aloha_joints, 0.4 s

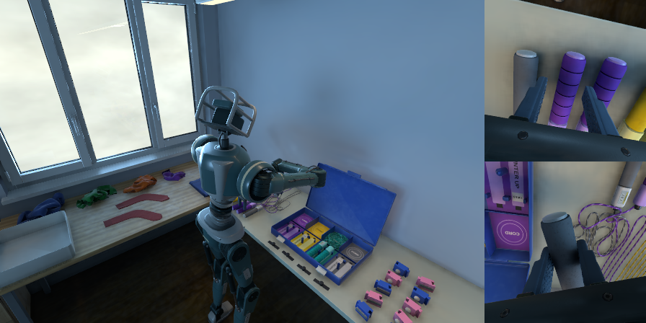R joints 81 15 -100 100 69 -75 66, 423 15 215, 17 7 -98, -38 92 0, 30. L joints 69 49 -124 116 49 -56 84, 282 212 52, 0 0 -100, 2 100 0, 46. Torso joints 501. Base. Camera -545 -894 1064, 54 72 -44, 80 -61 -1
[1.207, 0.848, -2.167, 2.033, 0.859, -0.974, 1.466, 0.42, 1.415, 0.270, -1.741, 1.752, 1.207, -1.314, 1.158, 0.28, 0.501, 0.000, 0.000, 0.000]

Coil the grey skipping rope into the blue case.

[1.254, 0.715, -2.105, 2.044, 0.954, -1.069, 1.572, 0.42, 1.418, 0.269, -1.740, 1.755, 1.208, -1.317, 1.161, 0.00, 0.500, 0.000, 0.000, 0.000]
